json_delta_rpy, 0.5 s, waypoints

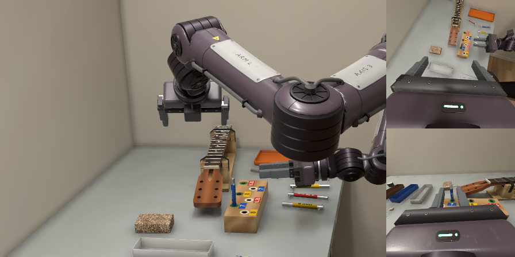R 456 -103 137, 96 29 -5, 29 -96 0, 30. L 517 159 344, 29 -67 -68, -93 -36 -5, 110. Camera -9 1330 711, 40 -87 -29, -92 -39 -7

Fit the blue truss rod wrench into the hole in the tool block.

{"done": true}
